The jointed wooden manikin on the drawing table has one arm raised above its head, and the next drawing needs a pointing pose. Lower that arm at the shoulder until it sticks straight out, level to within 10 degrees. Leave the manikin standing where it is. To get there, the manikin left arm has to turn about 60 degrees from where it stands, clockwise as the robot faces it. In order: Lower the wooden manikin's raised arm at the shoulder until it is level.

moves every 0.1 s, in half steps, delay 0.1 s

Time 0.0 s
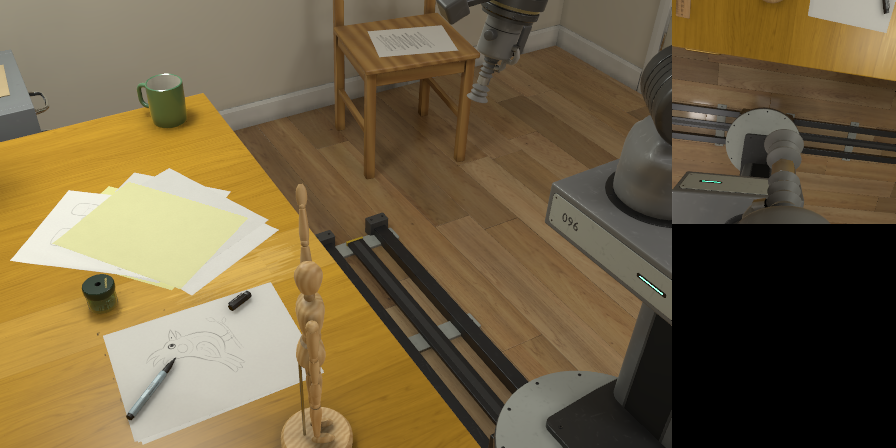C538 R539605441474596488425488565040e634544474

hold
R491500496
R475502486
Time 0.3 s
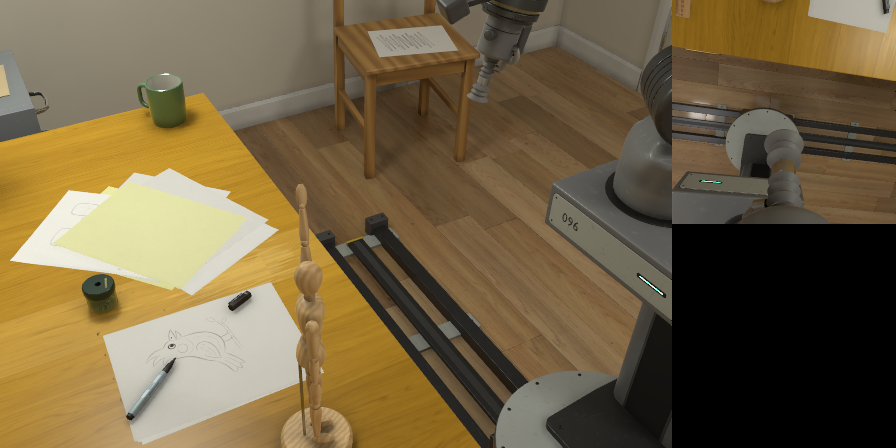C538 R539605441474596488425488565040e634544474

R454506476499500502500
R435508465498502504500
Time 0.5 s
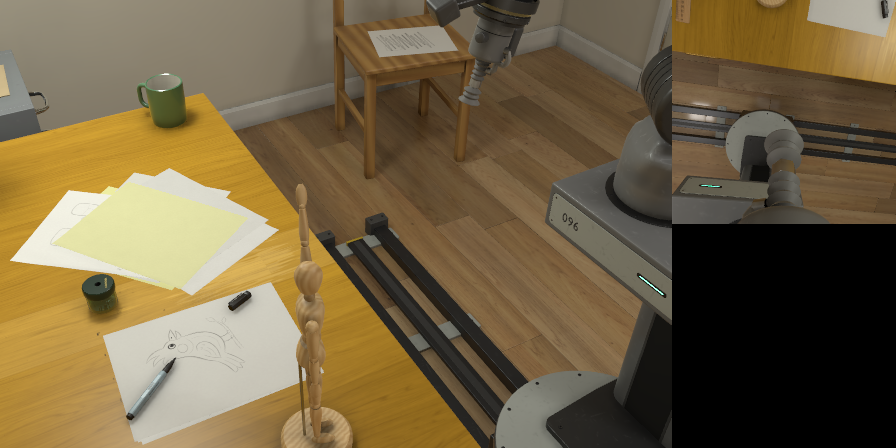C538 R535605439474596488425488565040e631544474

R422510459498502504500
R416514454498500504500
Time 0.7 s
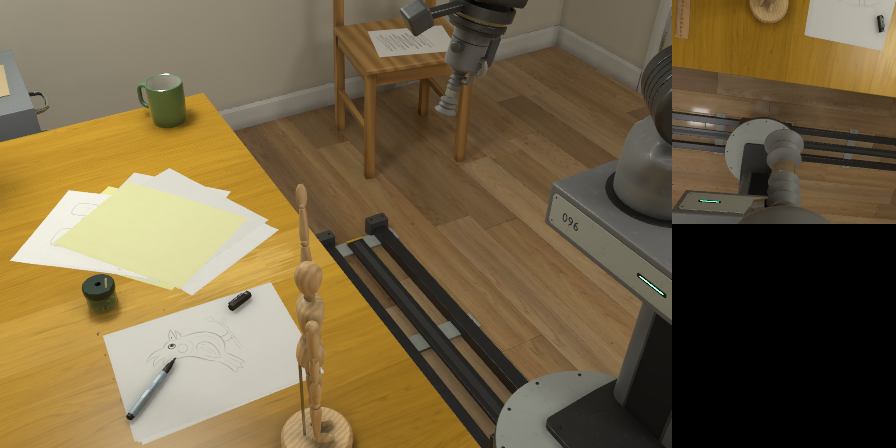C538 R527606434473595488426488566040e622543475

R414516453497500505500
R414518453499502506500
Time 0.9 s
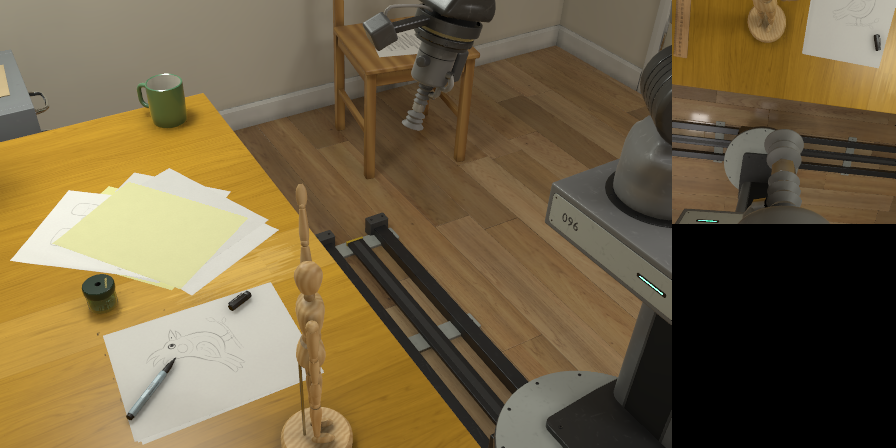C538 R517608429472595487426487566040e610544476

R417520455
R421522456498502504500
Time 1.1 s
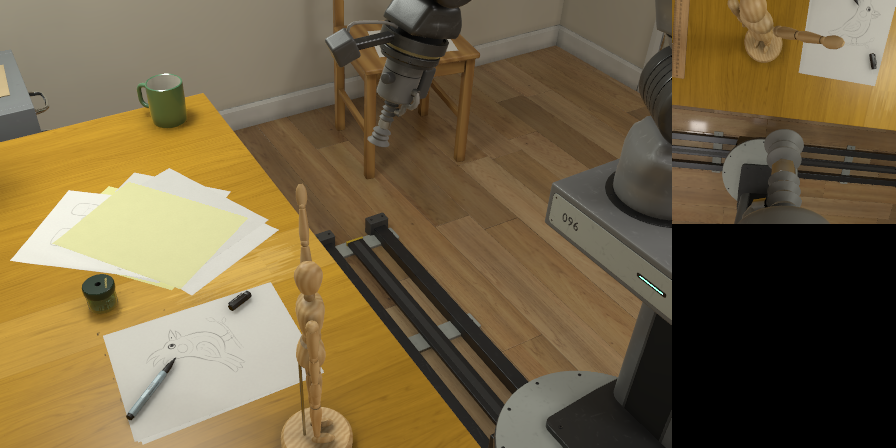C538 R508610424470595487427486567040e599546476

R436520466497502505500
R456514477
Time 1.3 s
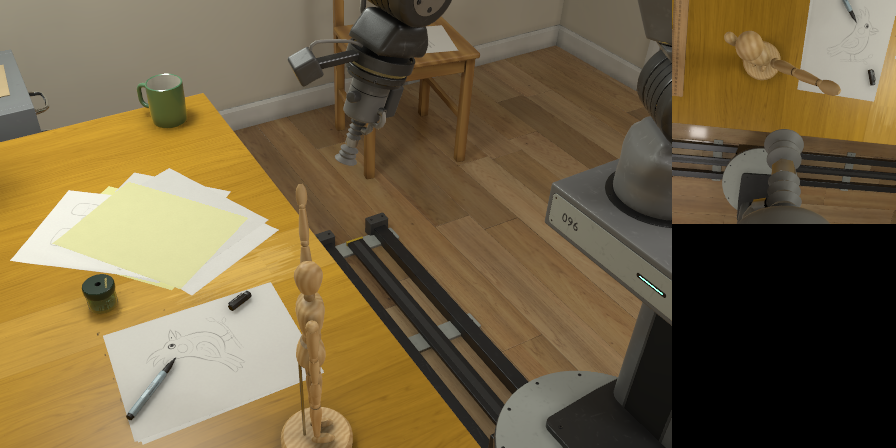C538 R499612420469594487427486567040e588550474

R475506486
hold
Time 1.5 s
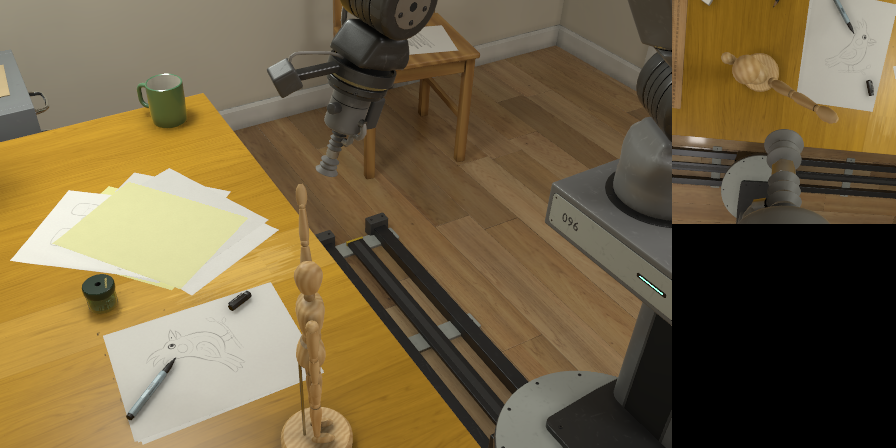C538 R495614417468594487428485568040e583552473

hold
hold
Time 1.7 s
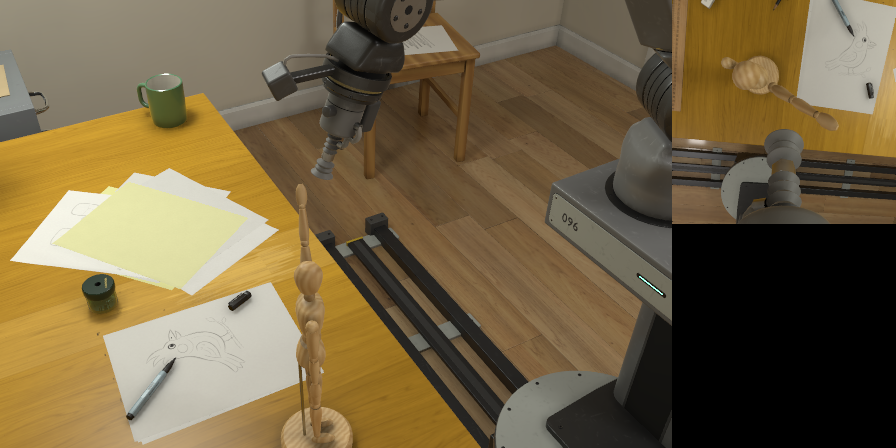C538 R495614417468594487428485568040e582553472

hold
R493516497
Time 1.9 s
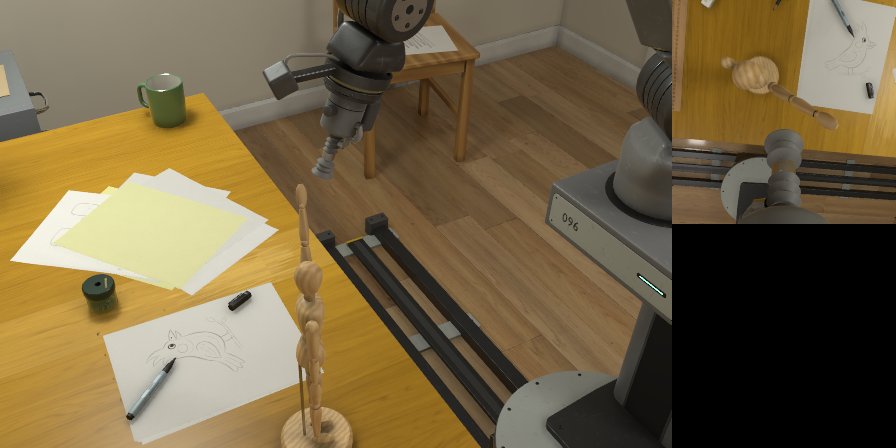C538 R495614417468594486428485568040e582553472

R487532494
R480548491
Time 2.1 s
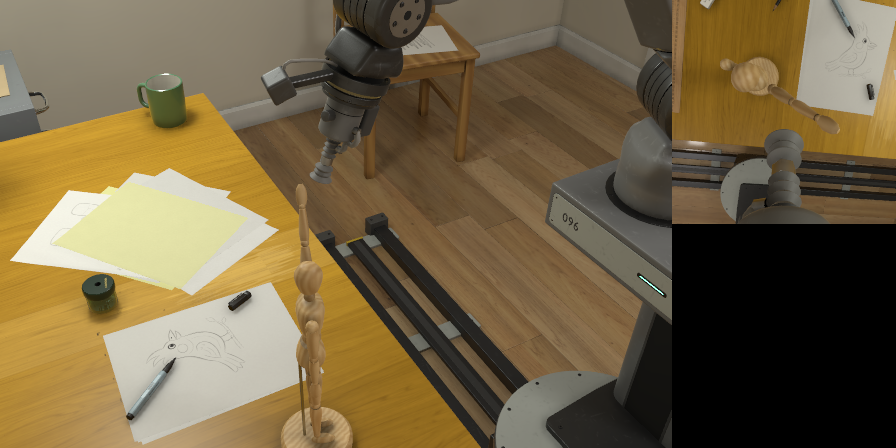C538 R494616417468594486428485568040e581553472

R478554490
R480550500e482514483
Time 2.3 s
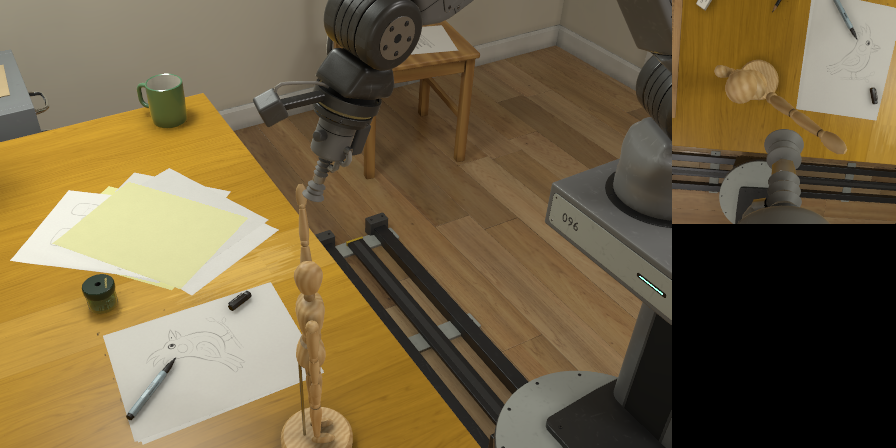C538 R492622416468594487428485568040e578555471

R484540510e492506483
R492526516
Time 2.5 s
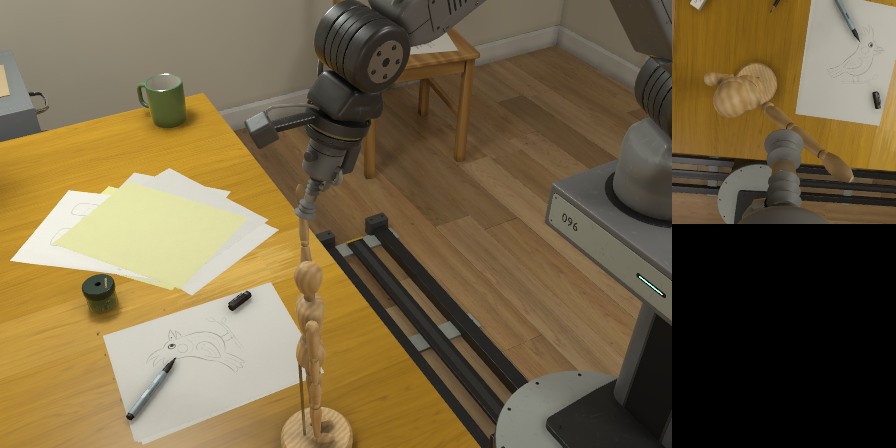C538 R489627416468594487428485568040e576557469

R496518522
R498516523
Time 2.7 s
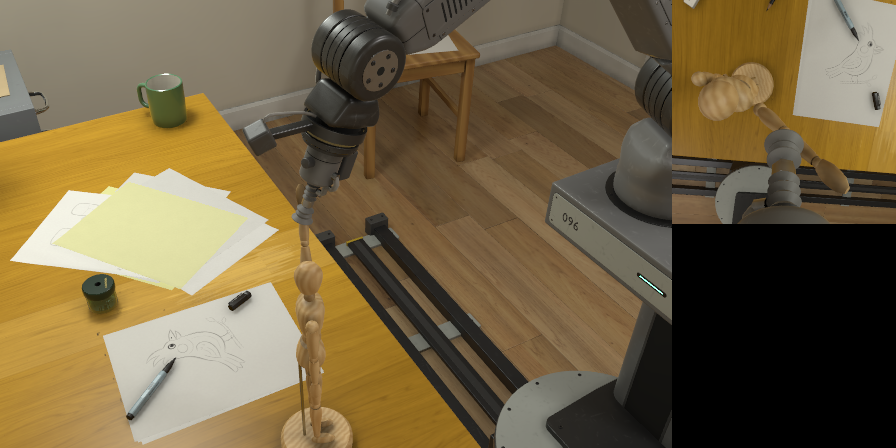C538 R489630418468594487428485568040e575557469

R499518522
R499524522
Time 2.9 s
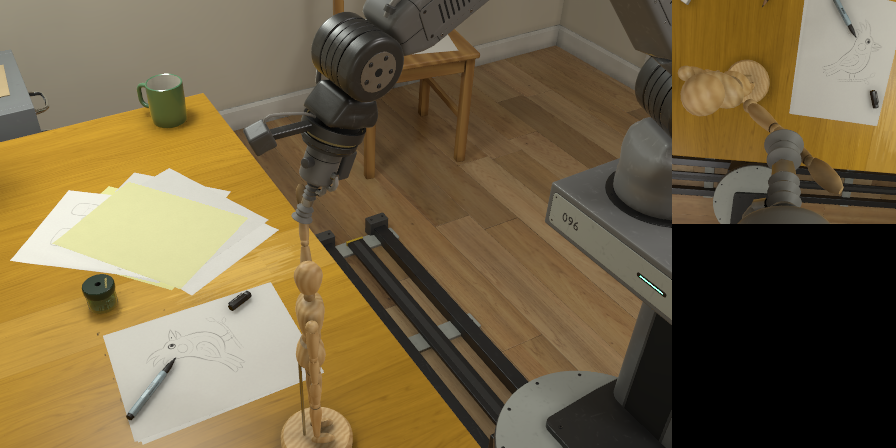C538 R489632421468594486428485568040e575557470

R498528523
R497530521
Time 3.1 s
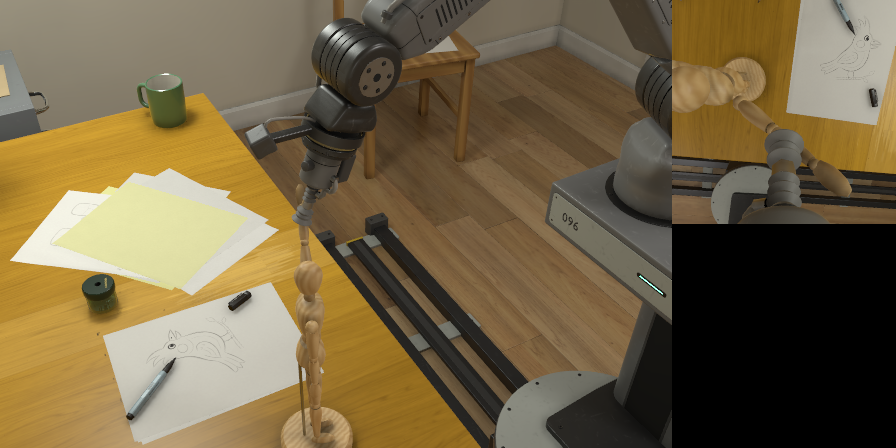C538 R488634423468594486428485568040e575557471

R499534517
R500536515e496506494
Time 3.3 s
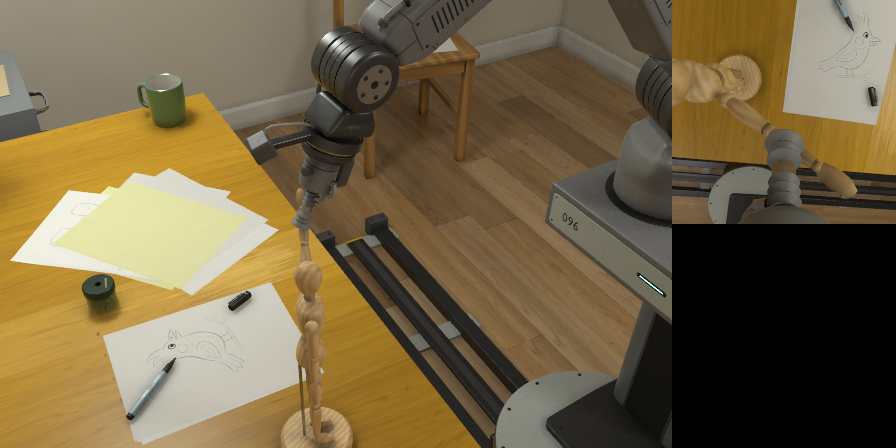C538 R488638425468594486428485568040e574557471

R498534514e495506491
R498532508
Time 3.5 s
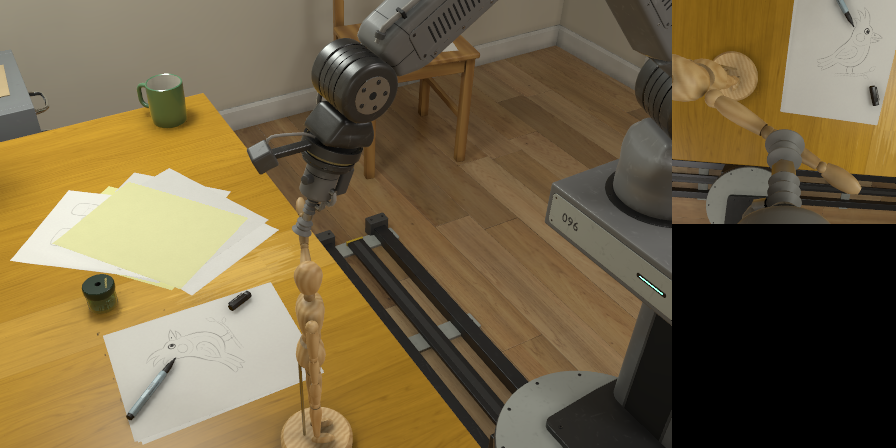C538 R488642427468594486428485568040e574558471

R499528506
R500522504e497504492
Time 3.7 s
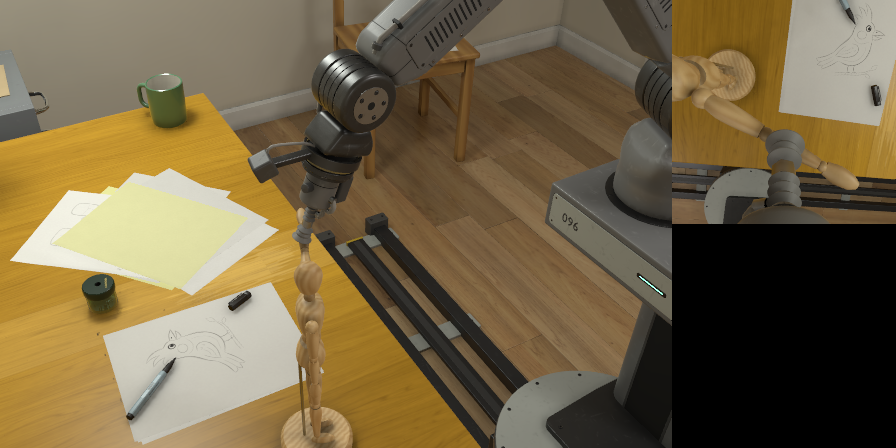C538 R488645428468594486428485568040e573559470

R501514503e499502488
R500508500
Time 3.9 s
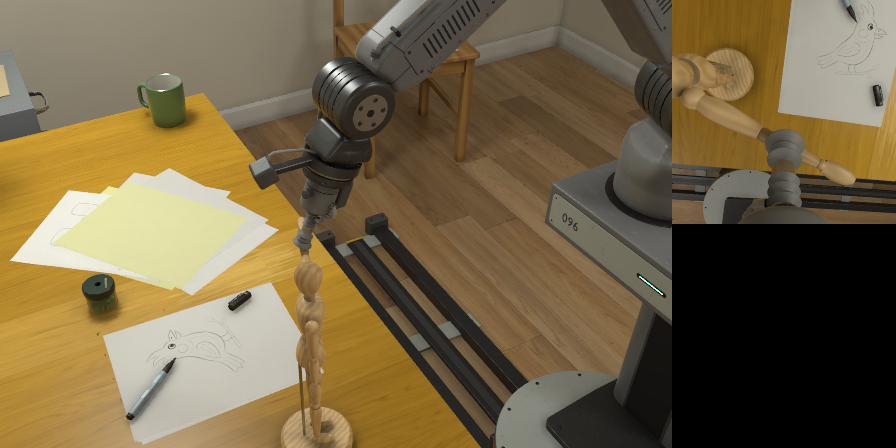C538 R488648428468594486428485568040e572559469

hold
hold
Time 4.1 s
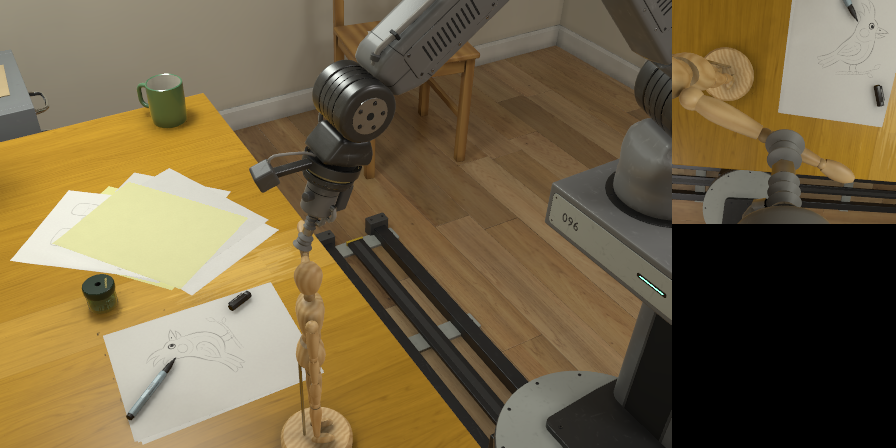C538 R488648428468594486428485567040e572559469

hold
R500486500
R502470501
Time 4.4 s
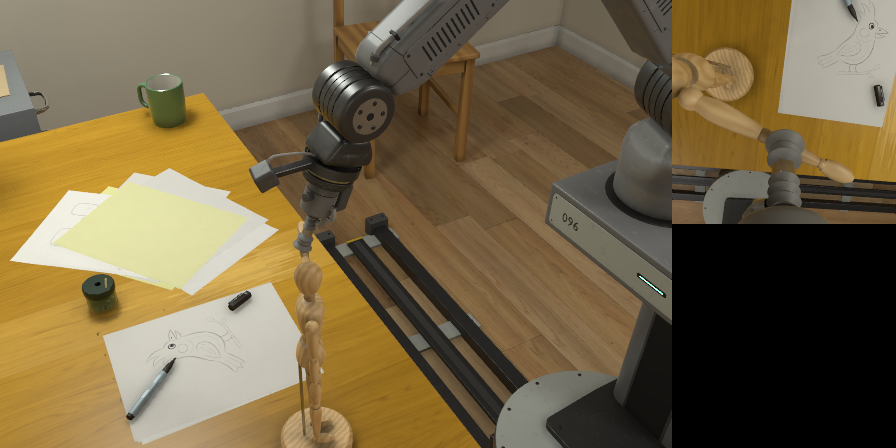C538 R488648428468594486428485567040e572559469

R505454503
R509442504
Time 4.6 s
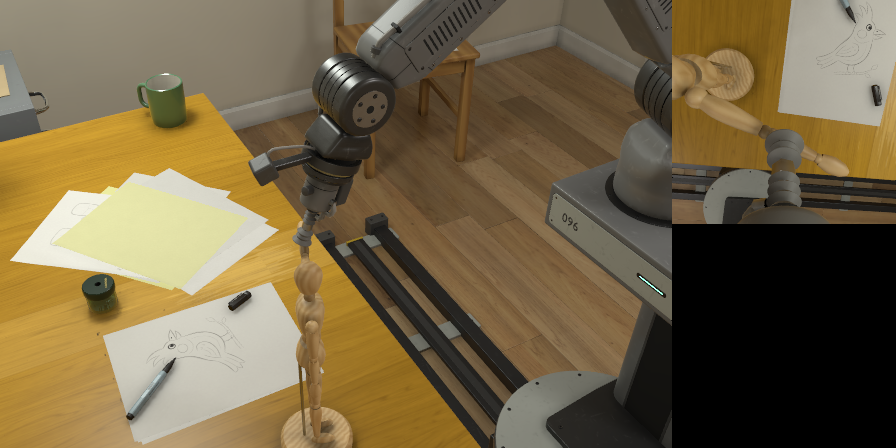C538 R488645428468594486428485568040e574558469

R511436505
R512438503
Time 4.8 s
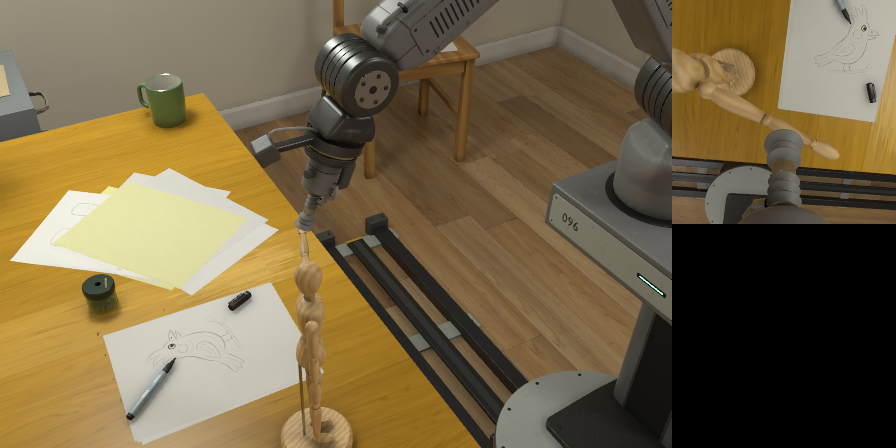C538 R489639429468594486428485567040e577556470

R510452502
R507468503
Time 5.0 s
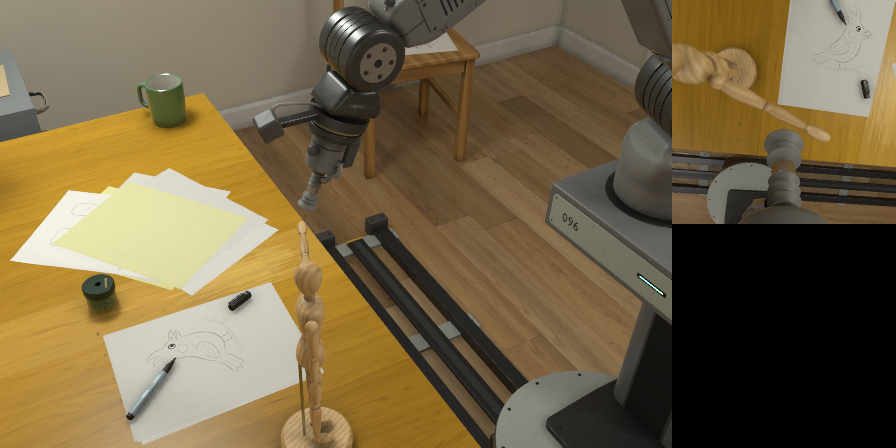C538 R490632429468594486428485568040e580554471

R504484502
hold
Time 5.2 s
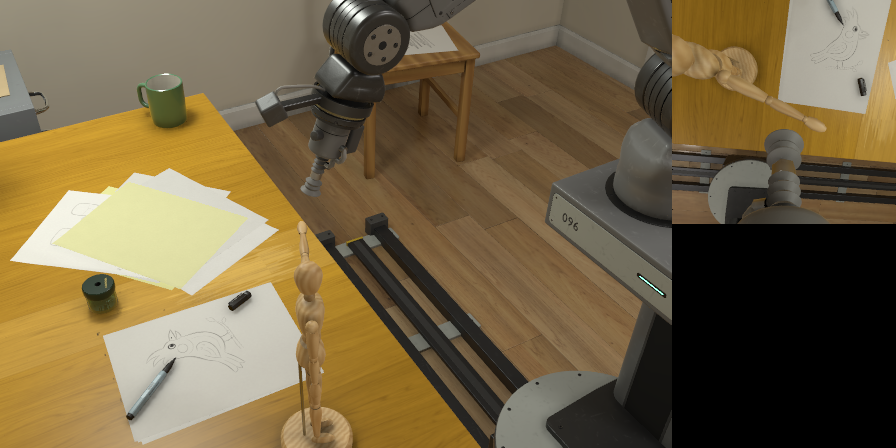C538 R491628430468594486428485567040e582553471

hold
hold
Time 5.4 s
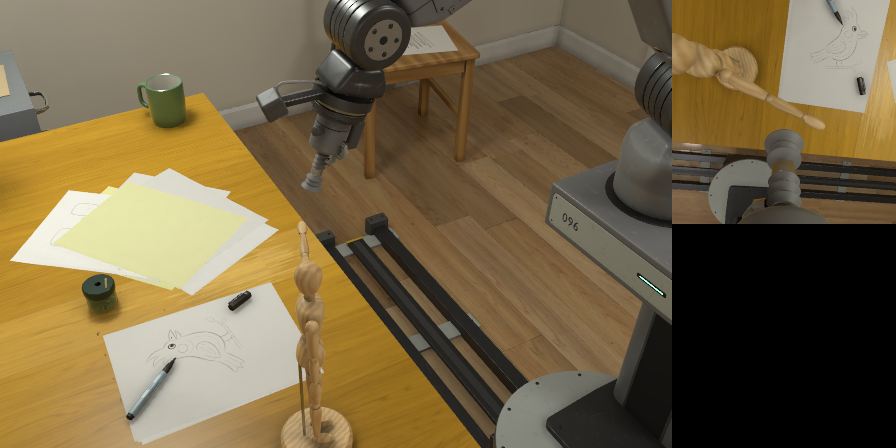C538 R491627430468594486428485567040e582553471

hold
hold
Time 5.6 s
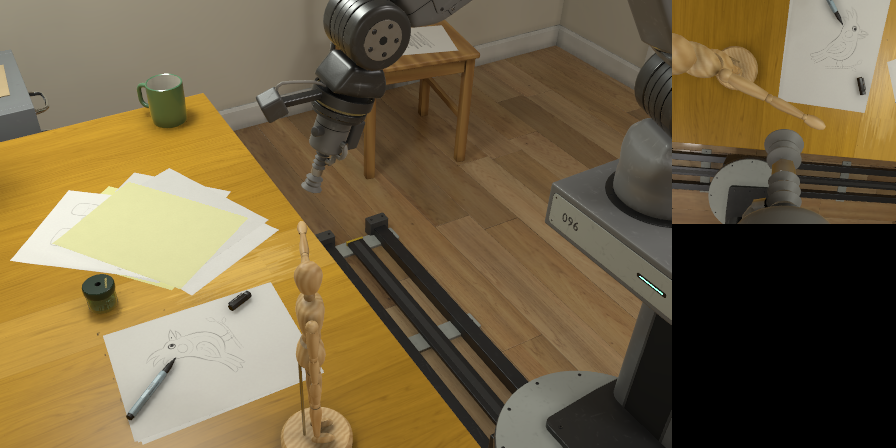C538 R491627430468594486428485568040e582553471

hold
hold
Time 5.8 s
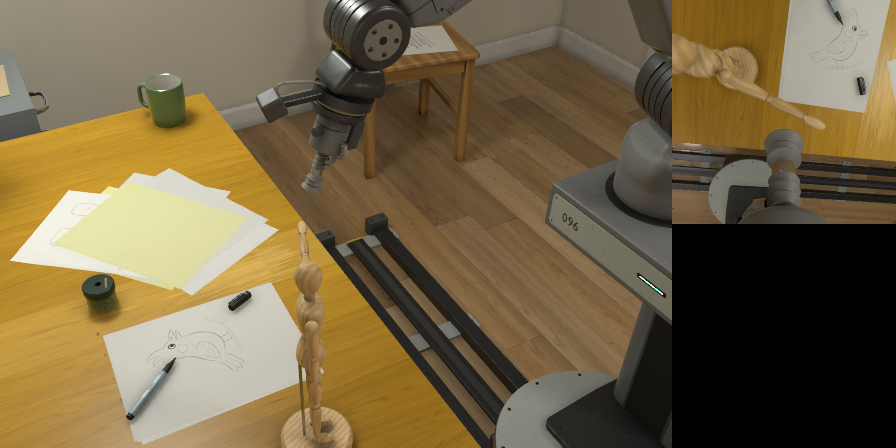C538 R491627430468594486428485568040e582553471

hold
hold
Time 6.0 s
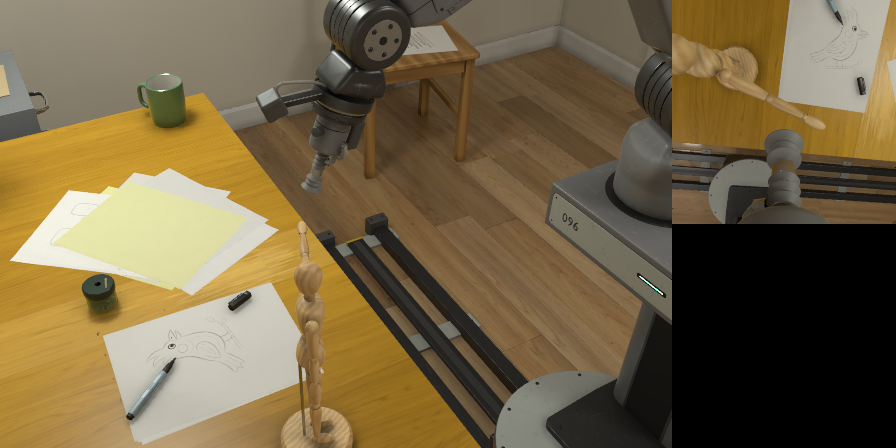C538 R491627430468594486428485568040e582553471

done
